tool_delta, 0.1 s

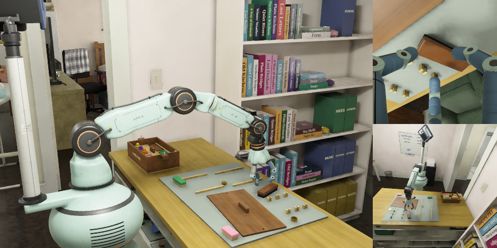R 324 702 1547, 15 99 5, 67 -14 73, 53, tips 0 -35 146, 30 17 147, -30 17 147. Base. Camera 1586, 0 28 96, 100 1 0

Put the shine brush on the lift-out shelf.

R492499517500499502500t500500500i500500500m500500500 B500500500
